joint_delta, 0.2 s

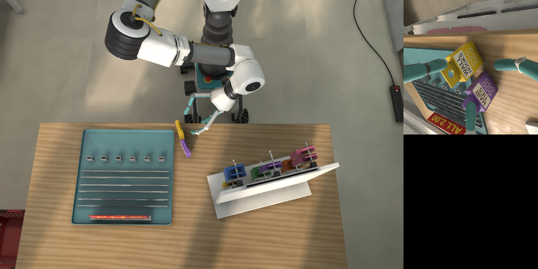R joints 119 20 -118 123 93 -100 52, 516 -155 99, 15 -60 -78, 74 60 -32, 74, tips 0 -44 199, 37 21 199, -38 22 199. Torso joints 266. Base. Camera 890 -166 1139, -30 3 -95, 10 100 0

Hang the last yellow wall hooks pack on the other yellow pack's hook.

R484517470505479503533500i500500500m500500500 B500500500
